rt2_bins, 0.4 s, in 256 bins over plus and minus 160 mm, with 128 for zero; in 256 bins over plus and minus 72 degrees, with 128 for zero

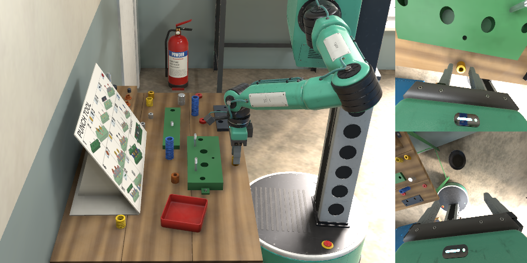R 478 -241 336, 0 0 -100, 0 -100 0, 110. L 316 450 32, 0 0 -100, 11 -99 0, 40. Base. Camera 346 1793 962, 6 -84 -53, -100 -8 2

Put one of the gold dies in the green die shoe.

0 128 128 128 128 128 128 0 128 128 127 128 128 128 255 128 128 128
